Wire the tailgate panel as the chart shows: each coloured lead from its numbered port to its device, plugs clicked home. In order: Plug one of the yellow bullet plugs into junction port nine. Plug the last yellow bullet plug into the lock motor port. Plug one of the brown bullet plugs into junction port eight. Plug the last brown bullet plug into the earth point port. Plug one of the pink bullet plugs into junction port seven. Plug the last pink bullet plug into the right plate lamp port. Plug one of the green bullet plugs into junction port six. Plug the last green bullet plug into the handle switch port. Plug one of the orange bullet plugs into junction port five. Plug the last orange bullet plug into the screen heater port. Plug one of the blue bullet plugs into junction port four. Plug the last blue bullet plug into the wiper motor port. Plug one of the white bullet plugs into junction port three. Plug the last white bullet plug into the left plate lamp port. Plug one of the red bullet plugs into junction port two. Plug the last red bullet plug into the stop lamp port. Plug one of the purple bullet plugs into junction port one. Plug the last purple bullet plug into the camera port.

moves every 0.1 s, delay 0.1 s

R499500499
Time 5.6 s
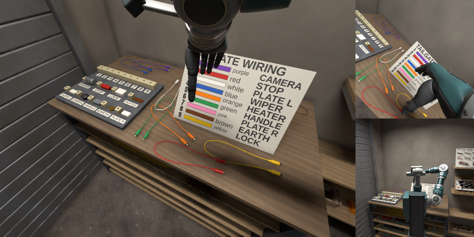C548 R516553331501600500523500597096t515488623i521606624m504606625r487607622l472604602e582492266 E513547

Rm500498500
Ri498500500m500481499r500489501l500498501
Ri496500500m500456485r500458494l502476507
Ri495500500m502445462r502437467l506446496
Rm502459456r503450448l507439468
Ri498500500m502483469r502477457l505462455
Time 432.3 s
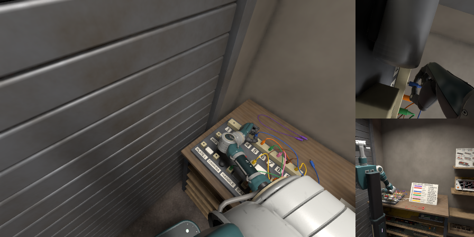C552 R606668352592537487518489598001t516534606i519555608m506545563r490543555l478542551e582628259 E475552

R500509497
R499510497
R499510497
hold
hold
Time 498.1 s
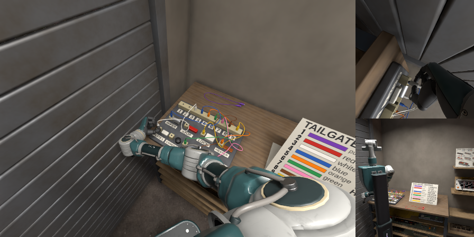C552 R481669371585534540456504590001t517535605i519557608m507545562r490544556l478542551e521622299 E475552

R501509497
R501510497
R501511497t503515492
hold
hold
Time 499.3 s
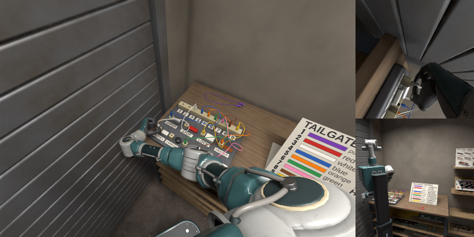C552 R481671371585534540456504590002t514534605i518558608m507545562r490544556l478542551e521622298 E475552

R500496499t501497500i500502500
R499494498t501494500i499507499m500499503r500499502l500499501
R498491496t501493501i499506500m500498507r500497504l501498505
R498484494t501497501m500498507r500498504l500499504
R500476491500501500500t502500501m500500506r500499507l501498504
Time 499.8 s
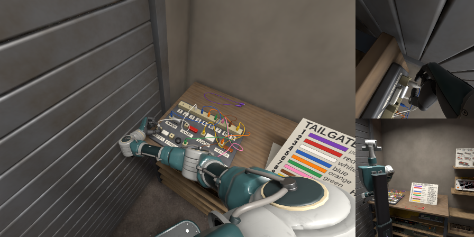C552 R480668370585534540456504590012t516527606i518565608m507543567r490541558l478540554e522622298 E475552

R505466487500504502500m499501505r500499505l500499504
R511458484500508504500t501501500r500499505l501499504e515499507
R516449485500515507500m500500503r500500502
R518444488499521509500r500500502
R521453491500525509500m500500501l500500501e492495504
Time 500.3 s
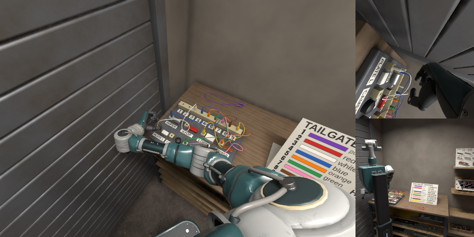C552 R485648364587541527470501595011t517528606i517566608m506543574r490540565l479539559e528621301 E475552

R525465492500527507500e481507484
R530476492500529506500e469514468
R534483491500531506500e462511465
R536487491502531505500e462503472
R536490492502531504500e464496481
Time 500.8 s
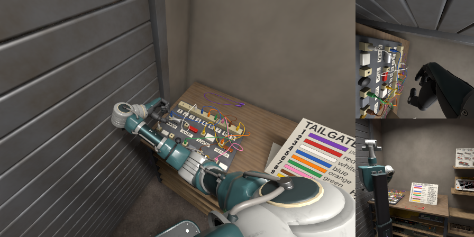C552 R500633359583554484519500598011t517528606i517566608m506543574r490540566l479539560e515625289 E475552

R537492492502531504500e466491489
R537493492502532504500e469487496
R537493492503532504500e472484502
R536493492503531503500e475481507
R535492491504531503500e478479512
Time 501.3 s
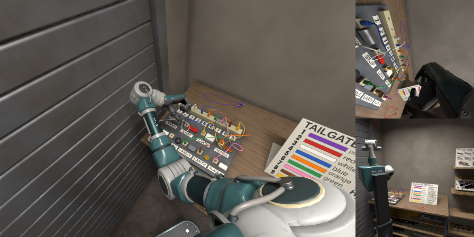C552 R518629354557562446568501573011t517528606i517566608m506543574r490540566l479539560e500619287 E475552

R535492491504531502500e481477516
R535492491505531502500e485476519
R535493490505530501500e489476521
R535493487506530501500e493477522
R536494485507531501500e498479522
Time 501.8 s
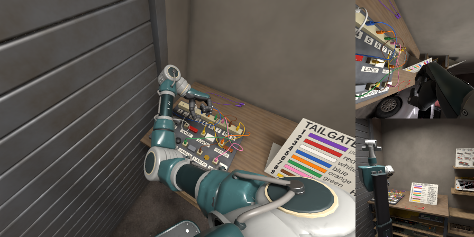C552 R535626349519569430596500527011t517528606i517566608m506543574r490540566l479539560e493607296 E475552

R537495481509531500500e502483520
R537496478509530499500e505487517
R536498473510529498500e507493513
R536499469512528497500e509499509
R536501463513528495500e510506504
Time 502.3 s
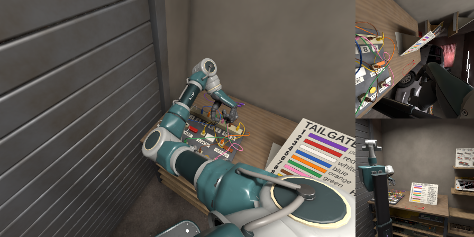C552 R553625339484580443596500473011t517528606i517566608m506543574r490540566l479539560e495602304 E475552

R535503459513527493500
R535504456513527491500
R534504456513527490500
R534505455512527488500e520519494
R534505455510527487500
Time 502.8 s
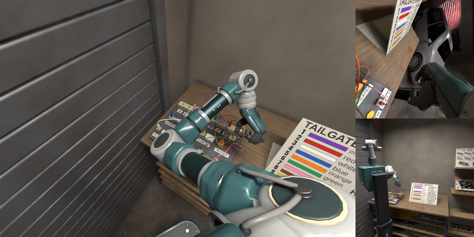C552 R571627319475594475572501431011t517528606i517566608m506543574r490540566l479539560e502609302 E475552

R533505455509526487500
R532505456508526486500
R533507457507527485500
R534508457505527485500
R536511456504527484500
